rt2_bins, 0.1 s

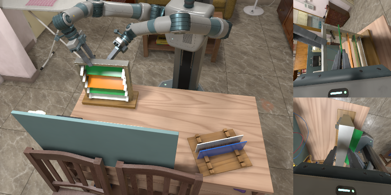R 680 -331 331, -11 33 -94, -94 -35 -1, 44. L 606 -299 268, 83 -29 -48, -54 -20 -82, 4. Base. Camera 1347 416 1110, -56 -33 -76, -47 88 -4

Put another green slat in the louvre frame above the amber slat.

0 128 128 128 128 128 128 188 134 130 123 128 128 128 255 128 128 128
